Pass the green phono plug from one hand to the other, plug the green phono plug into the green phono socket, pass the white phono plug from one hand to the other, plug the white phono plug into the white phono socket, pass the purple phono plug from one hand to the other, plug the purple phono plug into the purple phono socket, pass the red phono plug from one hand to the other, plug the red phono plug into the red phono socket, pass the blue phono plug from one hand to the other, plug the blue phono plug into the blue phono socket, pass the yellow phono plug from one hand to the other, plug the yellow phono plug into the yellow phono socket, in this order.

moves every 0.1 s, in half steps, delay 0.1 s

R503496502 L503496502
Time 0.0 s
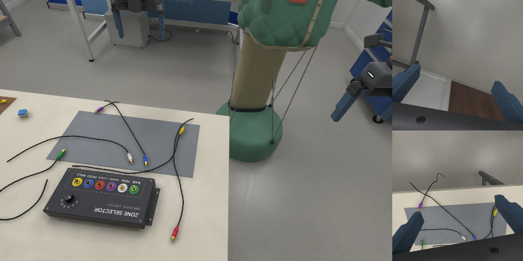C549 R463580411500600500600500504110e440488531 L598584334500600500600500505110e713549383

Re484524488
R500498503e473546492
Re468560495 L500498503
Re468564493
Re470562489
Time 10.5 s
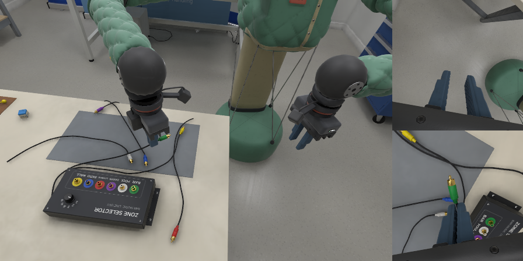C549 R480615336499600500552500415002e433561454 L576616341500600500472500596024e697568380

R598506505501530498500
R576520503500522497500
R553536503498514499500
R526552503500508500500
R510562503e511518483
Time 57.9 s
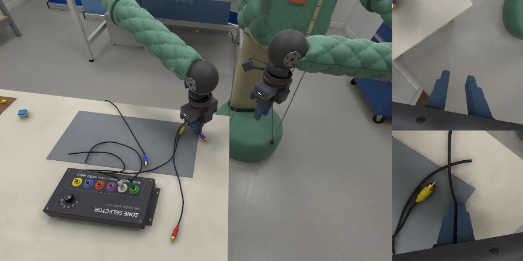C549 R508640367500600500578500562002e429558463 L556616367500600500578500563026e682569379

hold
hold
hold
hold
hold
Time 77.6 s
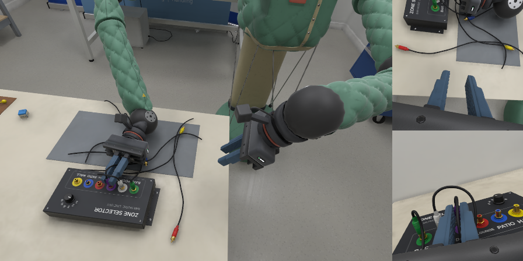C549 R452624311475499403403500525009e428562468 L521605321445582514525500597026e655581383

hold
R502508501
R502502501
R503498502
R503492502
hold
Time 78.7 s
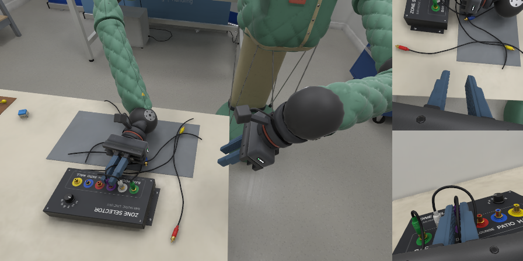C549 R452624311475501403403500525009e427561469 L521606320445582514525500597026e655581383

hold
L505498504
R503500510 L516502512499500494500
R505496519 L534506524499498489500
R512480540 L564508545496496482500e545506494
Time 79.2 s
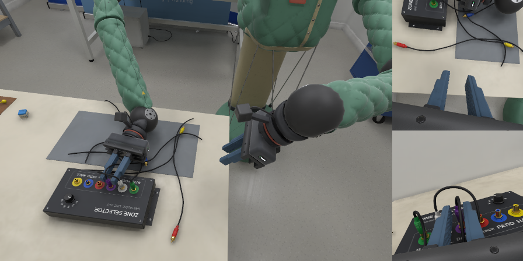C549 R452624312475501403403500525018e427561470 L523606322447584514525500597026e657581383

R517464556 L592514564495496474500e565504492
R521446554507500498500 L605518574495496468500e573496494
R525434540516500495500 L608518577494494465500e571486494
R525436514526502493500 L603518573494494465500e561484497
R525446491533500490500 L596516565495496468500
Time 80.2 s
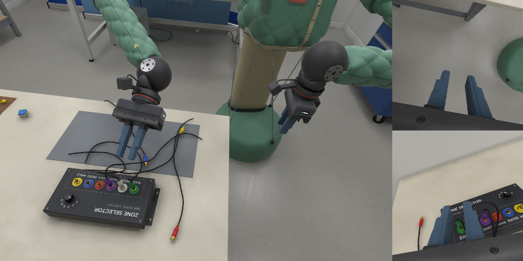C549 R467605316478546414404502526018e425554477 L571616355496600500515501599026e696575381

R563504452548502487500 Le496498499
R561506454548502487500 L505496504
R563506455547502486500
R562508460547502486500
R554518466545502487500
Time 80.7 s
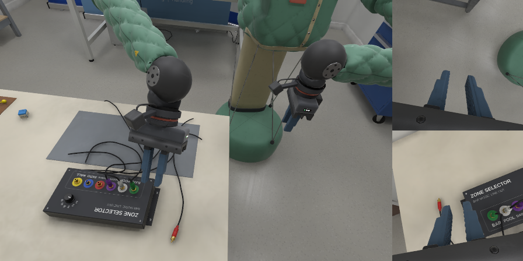C549 R484608301486583447404502529018e438543444 L574617358500600500515500599026e698574381

R548534474545502487500
R539554482545502487500
R531564486544502489500
R529566489544502489500e574522408
R526556493537502491500e571526416
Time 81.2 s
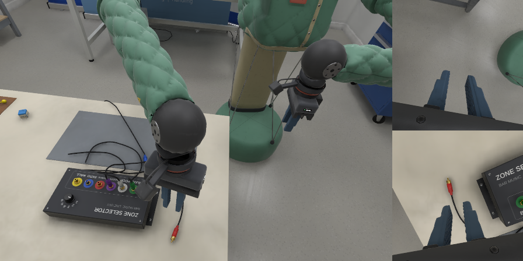C549 R494621295495598482405501531018e451543425 L574617358500600500515500599026e698574381

R518538496526502493500e557526433
R510518500514500495500
R503506502506500499500
hold
R503496502500500500500
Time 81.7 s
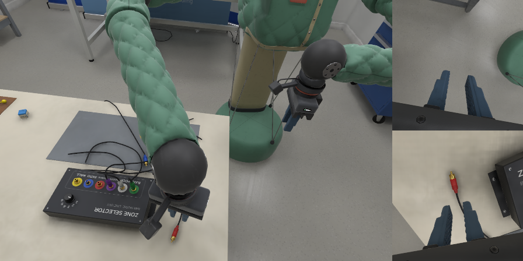C549 R497629294500600500405500532018e460546414 L574617358500600500515500599026e698573381

hold
hold
hold
R499496502
L500498503
hold
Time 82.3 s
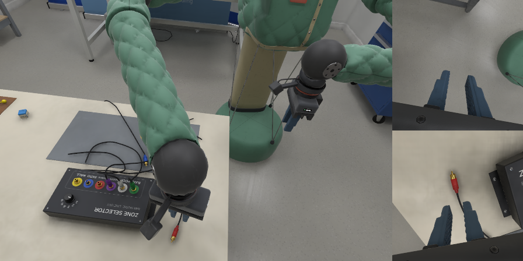C549 R497629294500600500405500532018e460546414 L574617358500600500515500599026e698573382

hold
hold
R502512504500500500508
R502530504
R501540506
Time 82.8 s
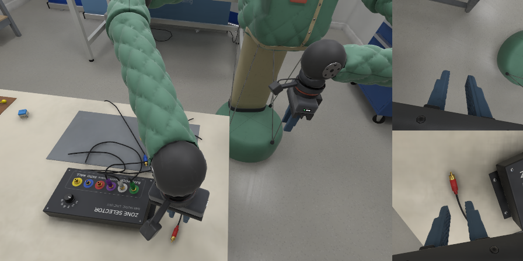C549 R497632294500600500405500532026e460547414 L574617358500600500515500599026e698573381

R502540504
R502528504
R502516504
R502502501
R502498501
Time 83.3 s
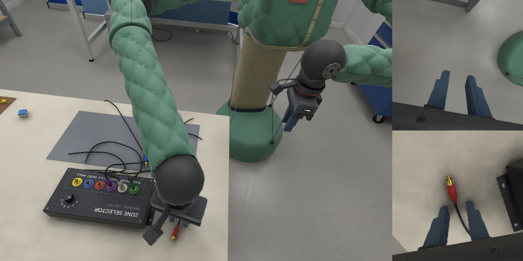C549 R497641295500600500405500532026e461551413 L574617358500600500515500599026e698573381

hold
hold
R500496503500500500474
hold
hold
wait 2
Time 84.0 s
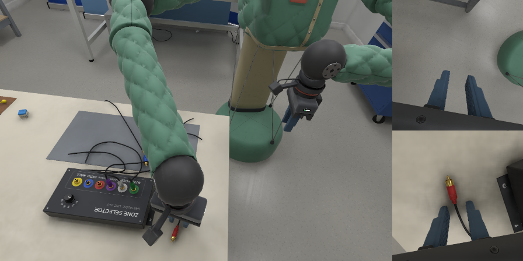C549 R497641295500600500405500532026e461551413 L574617358500600500515500599026e698573381

hold
hold
hold
R503490502e518502484 Le488506499
R503482502
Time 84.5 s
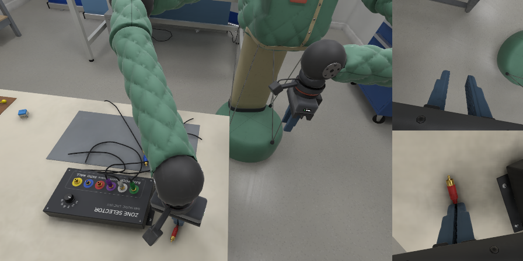C549 R497641295500600500405500532002e461551413 L574617358500600500515500599026e698573381

R502466501
R500450503
R502438504
R502428501e511480493
R502426507500504500500e509478492
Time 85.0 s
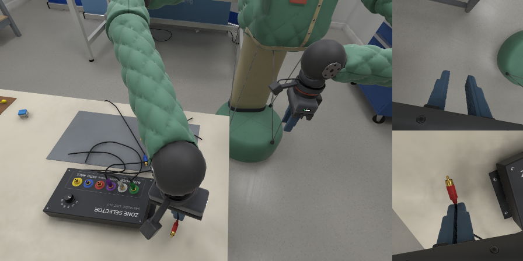C549 R497630295500600500405500532002e460547414 L574617358500600500515500599026e698573381

R506430515500510500500e503480500
R513444535502522501500
R520464559502538501500
R527478579500552500500
R532488596500562500500e466500540
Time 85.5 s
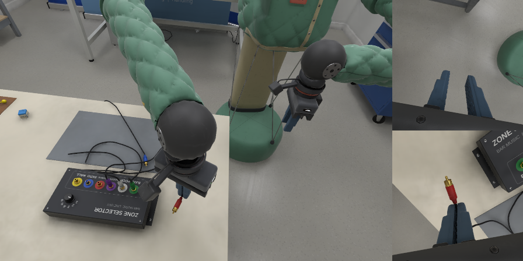C549 R500616304500600500415500552002e455540420 L574617358500600500515500599026e698573381

R536494607500568500500e466498544
R537494605501568498500e468500544
R536498607501570498500e469504547
R537498608501570498500e472510542
R537498605503570500500e475512539
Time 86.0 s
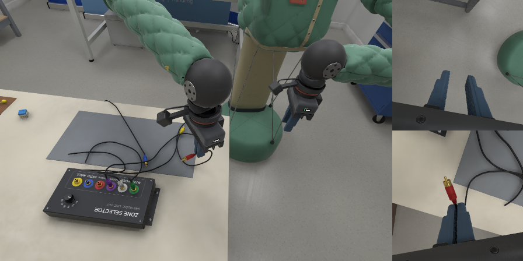C549 R509615332500600499462501593002e443539436 L574617358500600500515500599026e698574381

R535500601503566500500e478506538
R531512587501556498500
R522526563501540498500
R514544537501526498500
R506562518 L502498501
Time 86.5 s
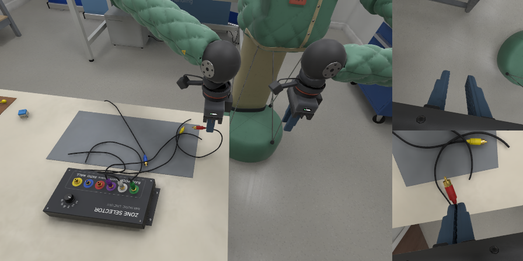C549 R517619353500600500512500599002e436542448 L574617358500600500515500599026e698574381

R502566507e508514481
R502564504
R503554502499500502500
R502542504
R502524501
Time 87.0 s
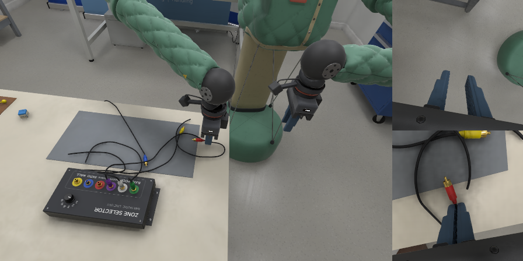C549 R517637355500600500515500599002e436546446 L574617358500600500515500599026e698573381

R502512501
R502504501
hold
hold
hold
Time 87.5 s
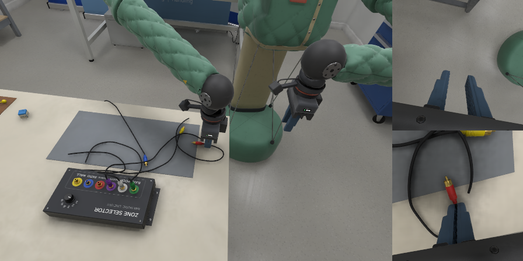C549 R517640355500600500515500599002e437547446 L574617358500600500515500599026e698573381

hold
hold
hold
hold
R502496501500500500516
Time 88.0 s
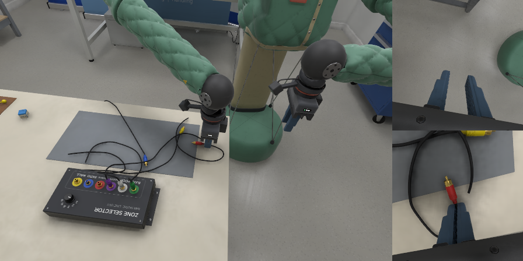C549 R517640355500600500515500599002e437547446 L574617358500600500515500599026e698573382

hold
hold
hold
hold
R502486504
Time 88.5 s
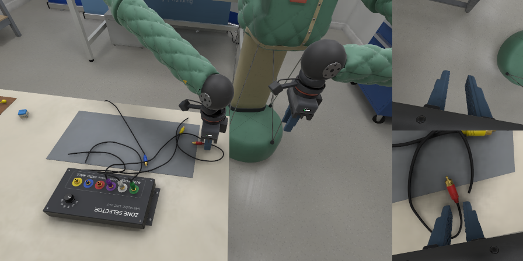C549 R517640354500600500515500599018e437547445 L574617358500600500515500599026e698573381

R500472503
R494456501496500502500
R487444500489496504500
R472446501477492507500
R455458496463490512500
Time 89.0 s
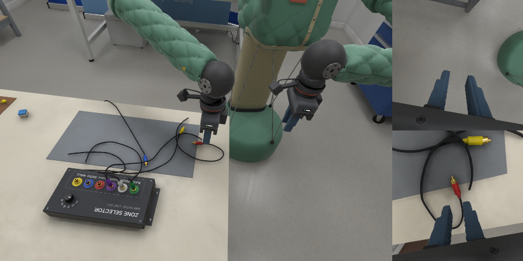C549 R514630354498600494512506599018e435546449 L574617358500600500515500599026e698573381

R445468495458488515500
R441472494455486518500
R444472494457486520500 L493498502
R444470494456488521500 L482502501
R445468495456488521500 L457506500500498500500
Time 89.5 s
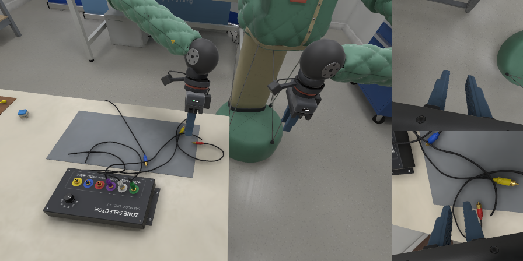C549 R498622352485586452495548587018e426550474 L572617358500600500515500599026e696573381

R441468497456488521500 L430510499
R441468497457490522500 L404514499499498502500
R444466497457492522500 L386518500498496503500
R446466498457492525500 L379518499
R447462499456492527500e495520555 L376518500500496503500e368516513
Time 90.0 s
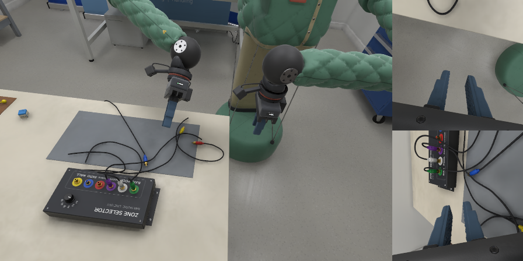C549 R483614351477559423477574564018e422554491 L548621357499600500512500599026e677574380

R448462502457492525500 L377518498499496504500e367516518
R444458500455494528500 L377520498498496503500e363512525
R444462504456496527500 L384516499
R446464504457496525500 L399516500498498503500
R456468504464498523500 L424510499498498503500
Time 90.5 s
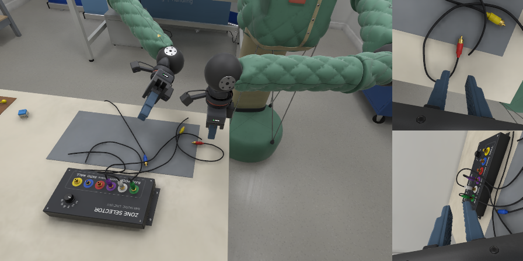C549 R468605351472519406454584531018e421559506 L516627356498600500509500600026e643576385

R472474503474500517500 L452506500
R488484503484500510500 L477500500499498502500
R496492502
L502496501
hold
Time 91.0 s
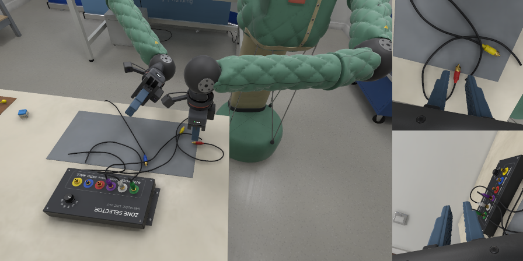C549 R462602351472500404445582516018e421560509 L506629356497600499508501600026e631575389

R500496503 L500498503
L500508503500498500500
L503526502501494498500
L503538502500492497500
L503542502500494497500
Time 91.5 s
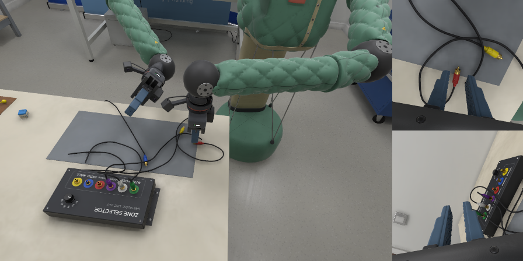C549 R462602351472500404445582516018e421560510 L506633356498600500505500600026e630577389

L502534504501496498500
L502522504
L502508501
L502502501
hold
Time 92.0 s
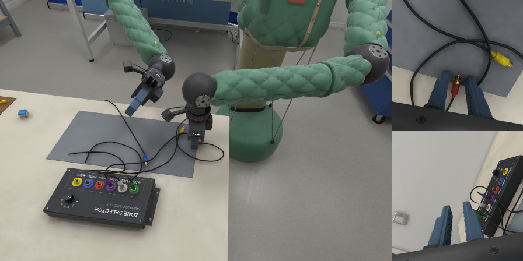C549 R462601351472500404445582516018e421560510 L506640356499600500503500600026e629581391

hold
R502496501500500500506 L502498504500500500475
hold
hold
hold
L502496501
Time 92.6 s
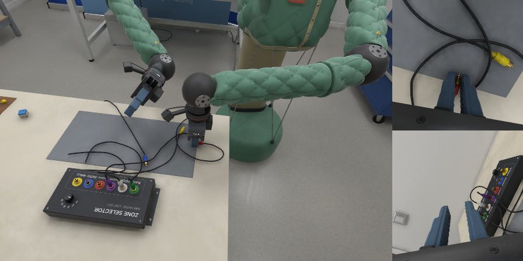C549 R462602351472500404445582516024e421560509 L506640356499600500503500600010e629581391

L502488501
L502474501499496502500
L501458498500486503500
L499448494503470505500
L499448489507446511500e495502503
L496452482509426515500e495512503
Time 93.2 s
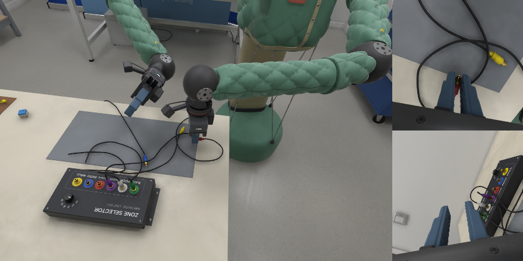C549 R462601351472500404445582516024e421560510 L506631355496600501485498599010e631578389

L496456479512416514500e492512504
L496456476516412512500e495510506
L496458476520412513500e495512506
L494460472522412514500e491512505
L493466469524414511500e485512509
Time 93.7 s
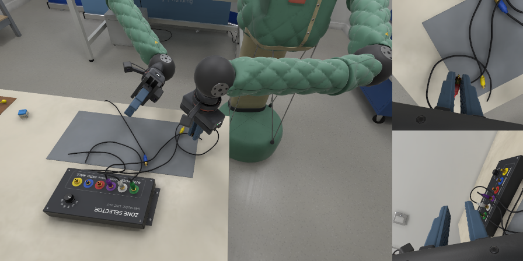C549 R462602351472500404445582516024e421560510 L504620348480598507420480557010e633581389

R504496501 L494472465527414511500
R518496496 L494474462530414511500
R540496488 L494474462534416509500
R570496476 L492474461537416508500
R597496467 L492474461538418507500
